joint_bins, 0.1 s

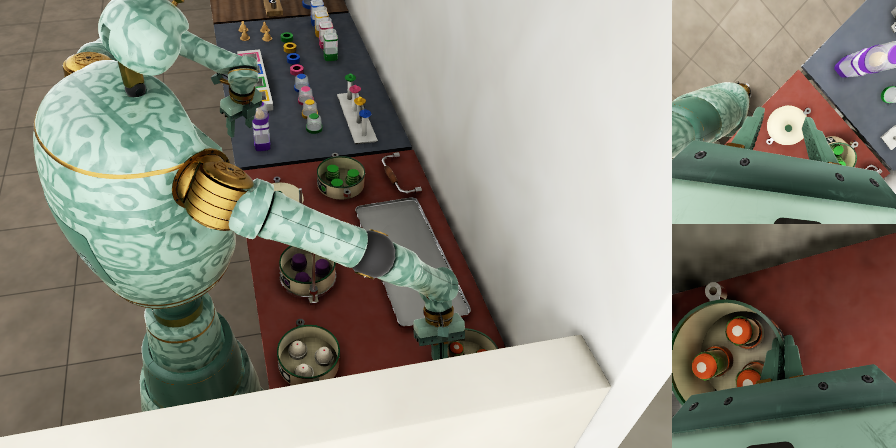R joints 59 41 -117 42 -113 65 -62, 382 -546 815, -22 -38 -90, -87 50 0, 4. L joints 84 49 -104 107 -138 100 -57, 417 281 1031, 0 21 -98, 100 4 1, 54. Torso joints 484. Base. Camera -376 -987 2134, 48 52 -71, 74 -67 2

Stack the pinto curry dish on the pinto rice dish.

131 131 126 135 126 130 131 1 128 128 128 128 128 128 128 125 128 128 128 128
